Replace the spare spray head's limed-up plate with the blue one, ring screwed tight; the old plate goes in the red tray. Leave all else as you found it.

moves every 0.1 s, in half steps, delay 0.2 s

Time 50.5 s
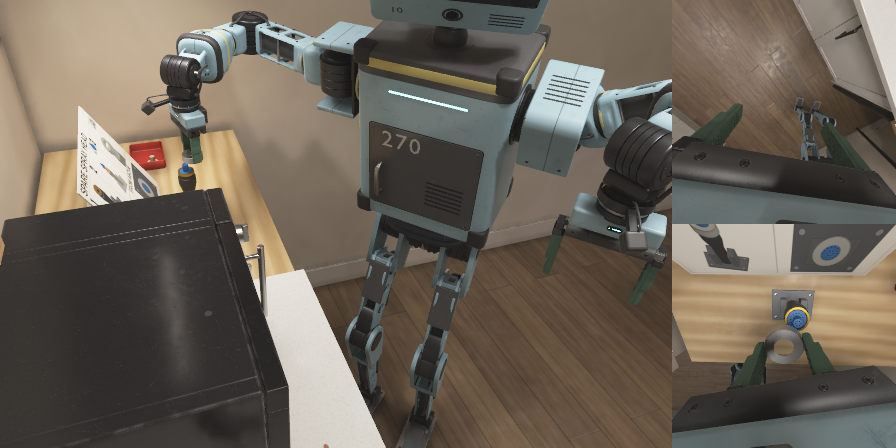C537 R414664541500600499436501577050e447611611 L599629393500600500413500549110e662570438

R494524502
R500514500
hold
R500500500
hold
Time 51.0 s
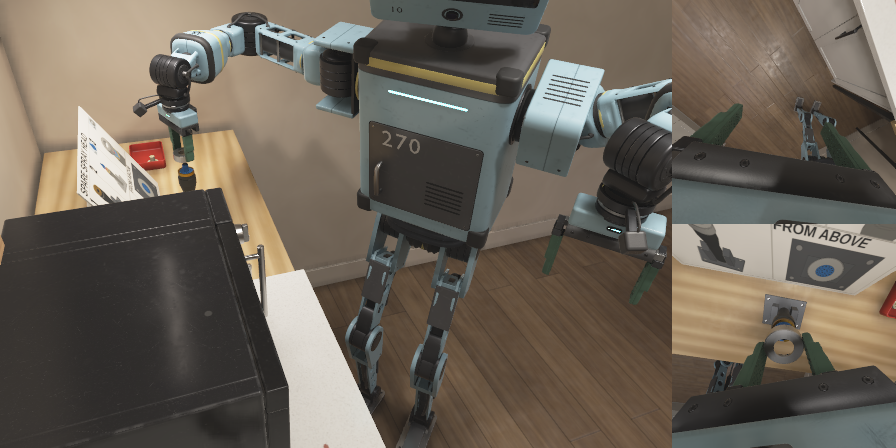C537 R411669543500600500431500572050e447611611 L599629393500600500413500549110e662570438

R500504500
R500518497500496500500
R500534497500492500500
R500534500500484500500
R500528500500480500500
R500522500500482500500
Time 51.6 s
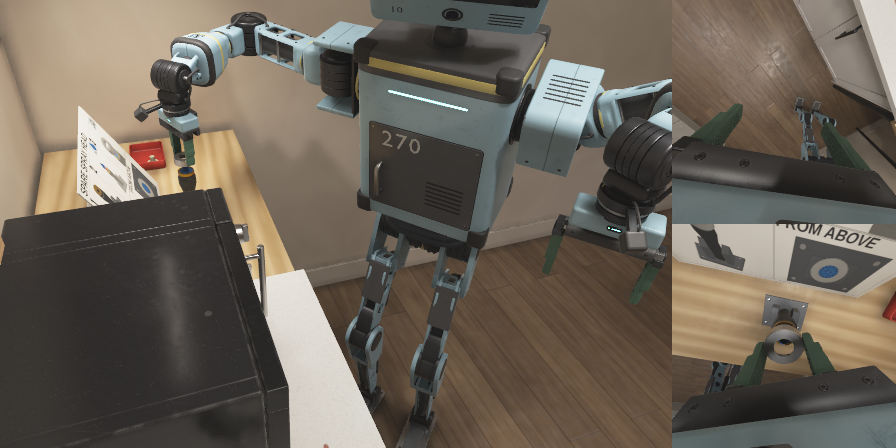C537 R411674542500600500428500569050e447611611 L599629393500600500413500549110e662570438

R500520500500488500500
R500520500
R500518500
R500512500
hold
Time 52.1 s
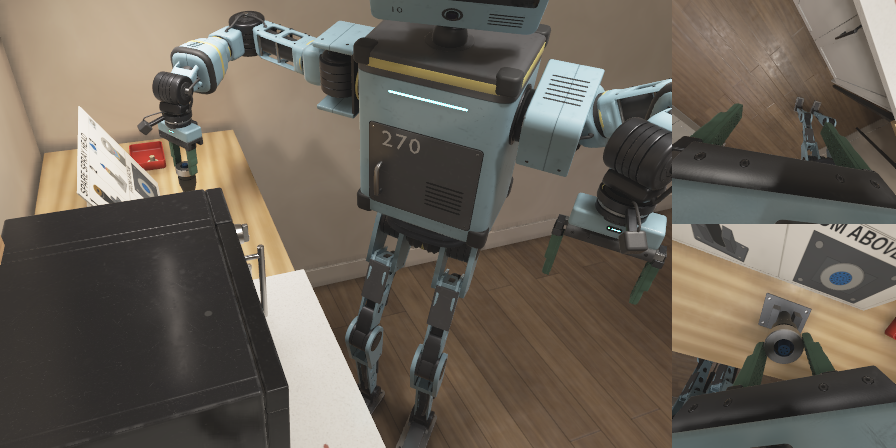C537 R411680542500600500420500560050e446611610 L599629393500600500413500549110e662570438

hold
hold
R500504500500546500500
R500504500500592500500e500506500
R500504500500608500500
